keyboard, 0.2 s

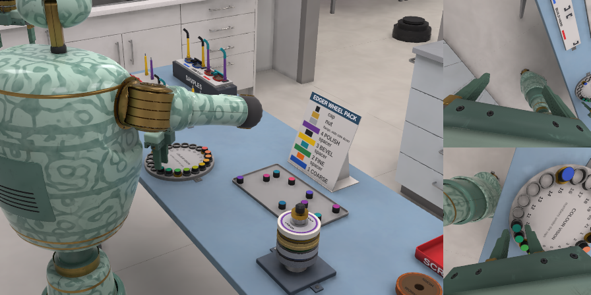R -189 861 1503, 0 100 0, 38 0 92, 32. L -679 574 1783, 0 100 0, 98 0 -20, 110. Base. Camera 911, 0 47 88, 100 0 0

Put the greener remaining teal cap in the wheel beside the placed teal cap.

R> d20 r20 s11 e2
